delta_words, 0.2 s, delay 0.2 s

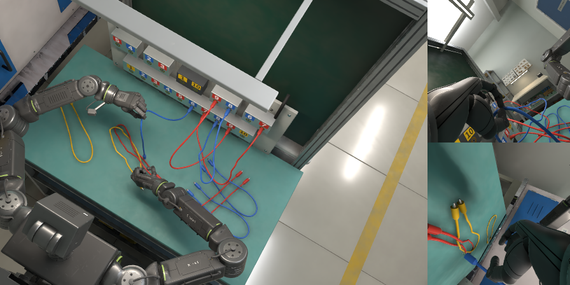R -56 1600 529, -14 39 91, -97 14 -21, 14, tips 14 21 90, 14 58 92, 5 37 62, -9 34 56, -18 32 50. L -54 1390 637, 68 68 -28, -65 73 21, 0, tips 16 -29 91, 19 -43 92, 6 -38 53, -9 -36 47, -18 -35 42. Base. Camera 1710, 12 92 37, 99 -13 0

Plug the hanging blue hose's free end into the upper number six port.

R right 1 down 9 away 17 tipaway 1 tipright 1 close 1t500500500i500500499m500500500r500500500l501500499 L right 0t499491496i498507495m500500500r500500500l501501501
